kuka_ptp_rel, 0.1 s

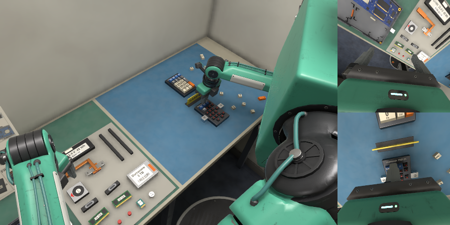R joints -21 22 3 114 19 -89 31, 347 -373 51, 8 -4 -100, -41 -91 0, 0. L joints 46 50 -52 103 64 -97 42, 560 310 257, 0 0 -100, 0 -100 0, 110. Torso joints 871. Base. Camera 214 486 943, 21 -62 -76, -92 -39 6

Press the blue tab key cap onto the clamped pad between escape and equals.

R: PTP_REL {A1 -0.01, A2 -0.09, A3 -0.12, A4 -0.39, A5 -0.13, A6 0.40, A7 -0.06}
